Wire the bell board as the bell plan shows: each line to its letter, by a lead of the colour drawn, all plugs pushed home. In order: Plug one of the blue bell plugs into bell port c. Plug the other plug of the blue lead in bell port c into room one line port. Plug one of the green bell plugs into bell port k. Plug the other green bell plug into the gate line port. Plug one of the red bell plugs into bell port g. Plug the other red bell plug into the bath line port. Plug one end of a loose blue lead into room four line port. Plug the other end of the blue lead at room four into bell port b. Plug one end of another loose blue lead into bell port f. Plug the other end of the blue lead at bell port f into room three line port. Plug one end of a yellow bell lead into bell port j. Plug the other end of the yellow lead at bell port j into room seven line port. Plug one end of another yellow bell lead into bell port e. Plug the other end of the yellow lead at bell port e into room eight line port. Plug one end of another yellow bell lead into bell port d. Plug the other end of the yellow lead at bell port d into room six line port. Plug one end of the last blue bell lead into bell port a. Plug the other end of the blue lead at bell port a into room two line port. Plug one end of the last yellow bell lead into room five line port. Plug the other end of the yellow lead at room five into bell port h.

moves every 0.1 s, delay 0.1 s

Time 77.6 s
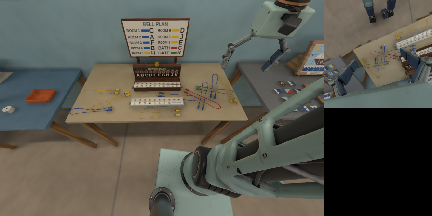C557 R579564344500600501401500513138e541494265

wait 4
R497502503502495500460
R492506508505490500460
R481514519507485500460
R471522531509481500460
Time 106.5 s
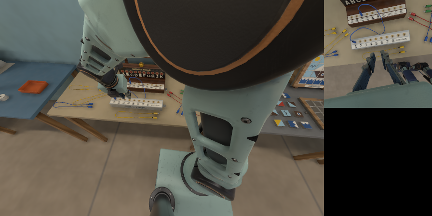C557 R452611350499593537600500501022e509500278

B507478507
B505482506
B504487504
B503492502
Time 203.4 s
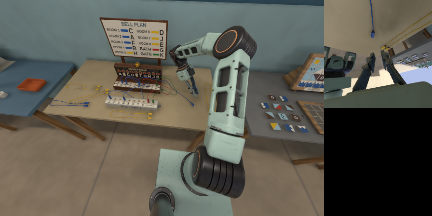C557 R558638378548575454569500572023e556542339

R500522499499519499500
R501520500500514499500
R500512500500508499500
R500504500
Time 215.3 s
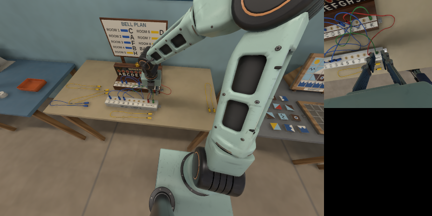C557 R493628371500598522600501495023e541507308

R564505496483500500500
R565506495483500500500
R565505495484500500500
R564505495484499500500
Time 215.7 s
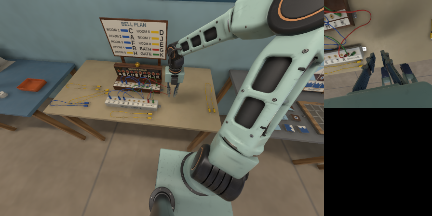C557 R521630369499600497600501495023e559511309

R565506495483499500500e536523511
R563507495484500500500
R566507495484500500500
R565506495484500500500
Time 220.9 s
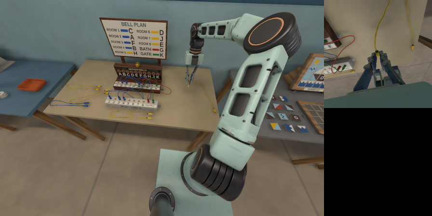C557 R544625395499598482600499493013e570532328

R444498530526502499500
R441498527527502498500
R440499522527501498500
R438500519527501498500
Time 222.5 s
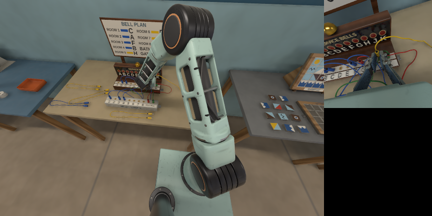C557 R482644413508568573599501488013e515526326

hold
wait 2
R501491500
R501481501500500499500
R501473502
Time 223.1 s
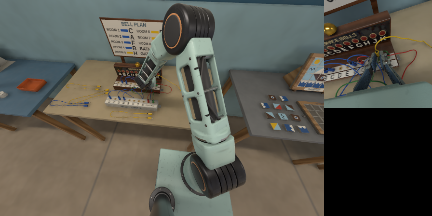C557 R483643413508568573599501488013e516525325

R500468504
R501467506
R501469508
R501486514
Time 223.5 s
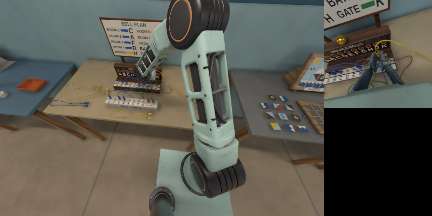C557 R483630414509568572599500488013e518518319

R502503519
R502518515
R501524506
R500527500
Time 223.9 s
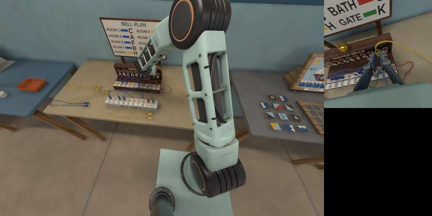C557 R484629421509569572599500488013e519521322

R500527499
R500526499
R499524497
R498515490
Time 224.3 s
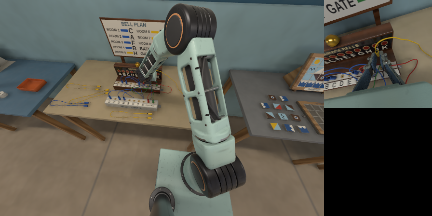C557 R484641421509568572599500488013e516527327

R498506484
R499501482
R499501484
R499501490
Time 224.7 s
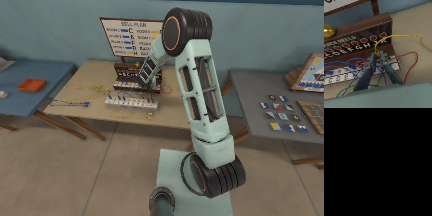C557 R483645415509568573599500488013e515528327

hold
hold
hold
hold
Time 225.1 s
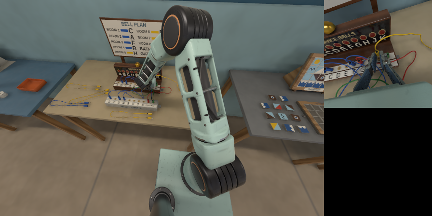C557 R483645413509568572599500488013e515527327

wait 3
R498502496
R496504493501500500500
R497504495
R499504498
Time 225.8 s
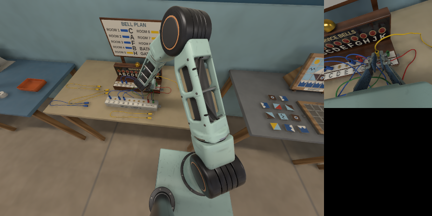C557 R482646411509568573599500488013e514527327

R500504500
R500504501
R500504501
R500504501
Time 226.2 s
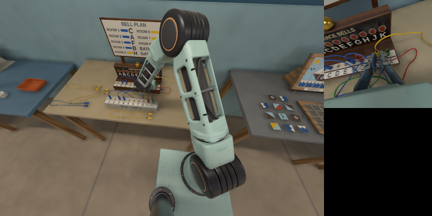C557 R482648411509568573599500488013e514528327

R500504500
R500505500
hold
hold
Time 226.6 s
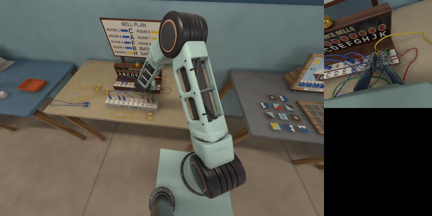C556 R481649411509567573599500488013e513529328

hold
hold
R500506499
R500509499
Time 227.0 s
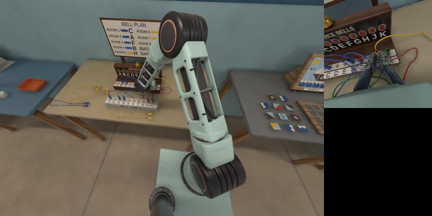C556 R481649411509567574599500488013e513529329

R500512499
R500513499
hold
R500510499
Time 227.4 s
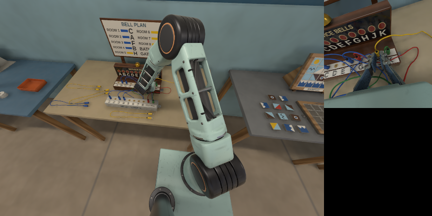C556 R481651412509566574599500488013e512531330

R500505499
R500503499
hold
hold
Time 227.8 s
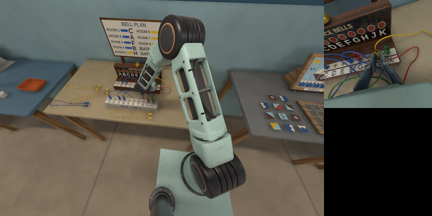C557 R481651411509567574599500488013e513531330

hold
R500503499499500500510
hold
hold
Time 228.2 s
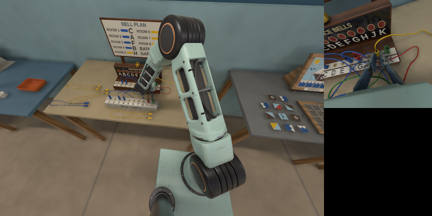C557 R481652411509567574599500488019e513531330

hold
R500497496
R499490488
R497479479
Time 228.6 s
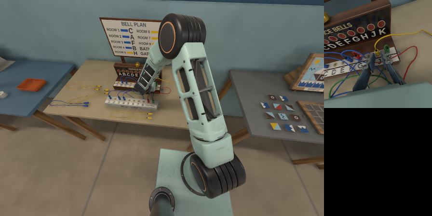C557 R482651409509568573599500488023e513531329

R496470473498500500500
R502463473494499500500
R512459475488497501500
R521461478483496501500
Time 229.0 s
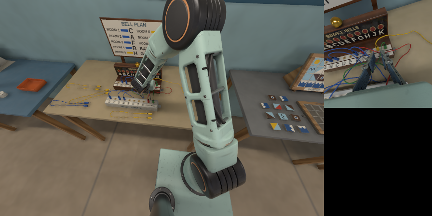C557 R482637398507572569599500490023e516519319

R530475484481496501500
R535488488480495501500
R540494490480495501500
R546495488479494500500
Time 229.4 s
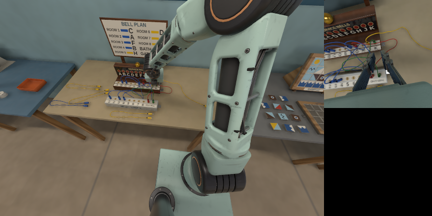C557 R495627391502588547600499497023e531507307

R549497487477492500500
R554499486475491500500
R560500485474489499500
R563502484473486497500
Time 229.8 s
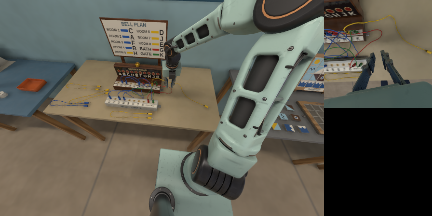C557 R517626385499599515600499509023e552509309

R565505483473485495500
R564509483474484494500
R564511483475482492500
R564513483477481490500
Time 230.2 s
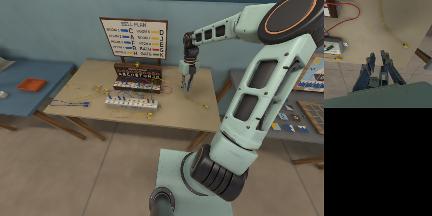C557 R545629377508597477595500532023e567520318

R562515483478480488500
R557520483479480487500
R546528487482482488500
R532532491487485489500
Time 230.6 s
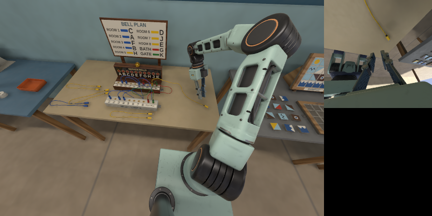C557 R569636370532583454582500558023e569533328

R517530496492490492500
R506521499495494495500
R502511500
hold
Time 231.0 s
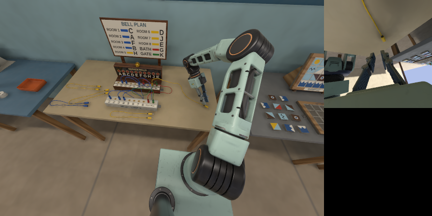C557 R576647368546573450573501568023e567543336

hold
hold
hold
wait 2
R505506502500496500500
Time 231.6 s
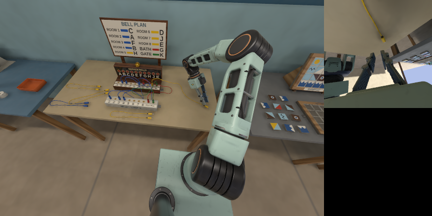C557 R576647368546573450573500568023e567544337

R510513504500491500500
R515520506500488499500
R517523507500487499500
R512522505500490500500
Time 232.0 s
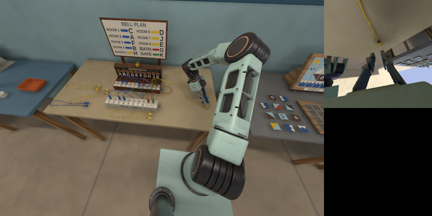C557 R581654370553572456563500577023e567546338

R505517502500495500500
R501514501e504510503
R500513500e504510503
R501508500
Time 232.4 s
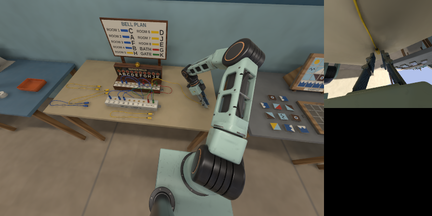C557 R583661371556572460558500582023e568551339

hold
hold
R500500500500500500477
hold
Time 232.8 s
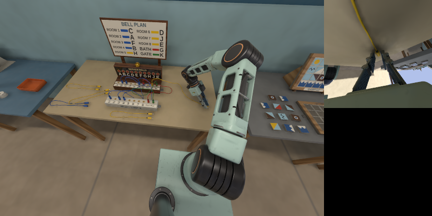C557 R583663371556572460558500582023e568552340

hold
hold
hold
hold
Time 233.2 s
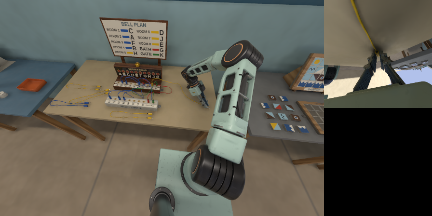C557 R583663371556572460558500582013e568552340

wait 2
R499490500
R497477500501500501500
R490464500501502502500
R482454501502504503500
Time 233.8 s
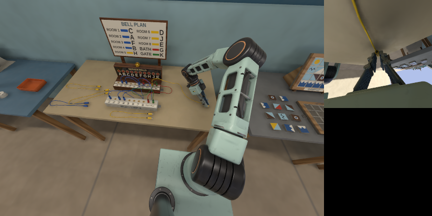C557 R583658371556573461558500582013e568548338

R474450502503506504500
R468450503503508505500
R460458506505511507500
R453467510508514509500
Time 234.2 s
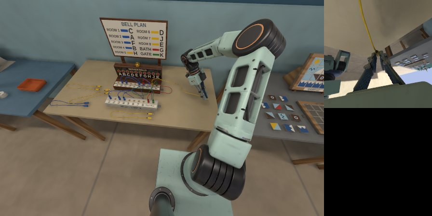C556 R572637372548578460564499577013e566535332

R448479514511517511500
R443489517514519512500
R442495517515520511500
R442496516516520511500
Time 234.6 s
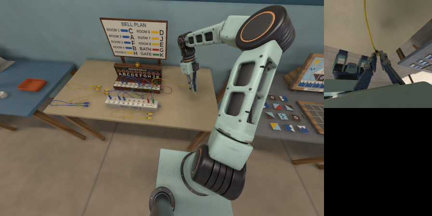C557 R550627378526590465581499559013e563529328

R439496514519520510500
R439497511520519509500
R438497508521518508500
R437498506522517507500
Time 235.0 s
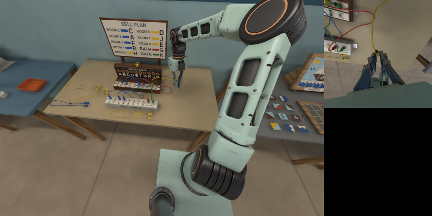C557 R524625384506599486594499533013e559522323

R437499501523515506500
R437499497525514504500
R442500493524511502500
R445501490523509502500
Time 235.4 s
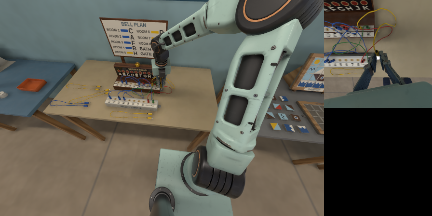C557 R497624385499598520600499509013e545511313

R448502488522508501500
R451503487521507500500
R452506488520506500500
R460517490519505500500e454516506
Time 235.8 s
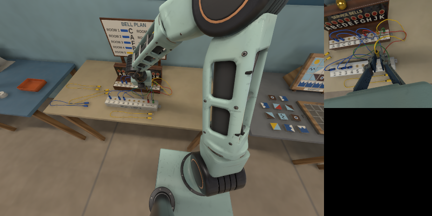C557 R474625380503586551600499496013e523506304

R469528492517505499500
R481537496513503500500
R492539497508501500500
R499530492504501500500
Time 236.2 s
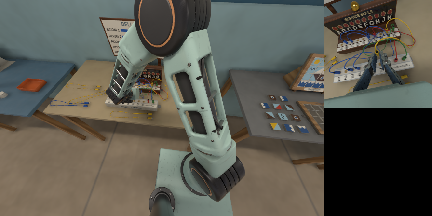C557 R460636377508571570599500489013e504516308

R499518488
R499507491
hold
hold
